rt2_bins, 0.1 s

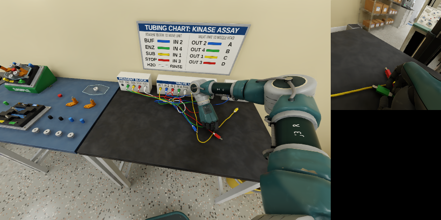R 449 -336 6, -15 -29 -94, -98 13 12, 10, tips 17 29 106, 17 65 108, 6 44 74, -10 40 66, -22 39 59. Base. Head -12 46. Camera 133 -21 526, 68 -14 -72, -20 -98 0

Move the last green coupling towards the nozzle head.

0 131 128 128 128 128 128 228 128 128 128 128 128 128 128 128 128 128 128 128 128 128 128 128 128 128 128 128
